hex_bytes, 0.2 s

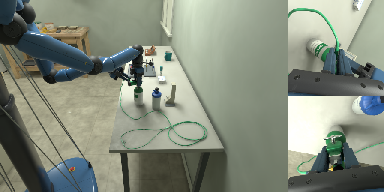R -40 550 1071, 0 100 0, 41 0 -91, 36. L -112 536 1110, 72 64 25, 59 -77 26, 11. Base. Camera 715, 0 52 85, 100 0 0

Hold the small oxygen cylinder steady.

800800800800800800FFC7B67F2815800800800FFF800800800
